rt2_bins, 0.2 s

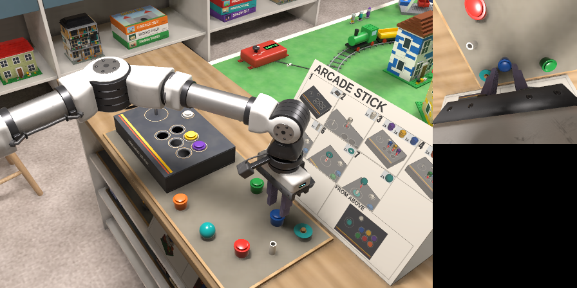R 782 -326 67, 0 0 -100, 14 99 0, 30. Camera 252 -716 773, 51 57 -64, 74 -67 0

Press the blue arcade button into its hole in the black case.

0 128 128 128 127 129 128 185
